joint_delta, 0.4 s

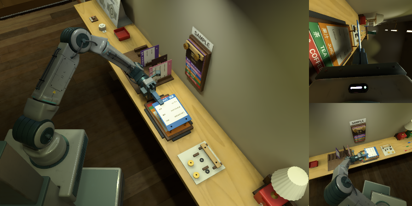R joints 21 58 -27 96 123 -73 -124, 291 -476 85, -80 -57 -16, -15 -7 99, 1. Torso joints 471. Base. Camera -407 -466 984, 61 2 -79, 1 -100 -1

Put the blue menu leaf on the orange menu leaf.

R511520509480511492491499 B500500500
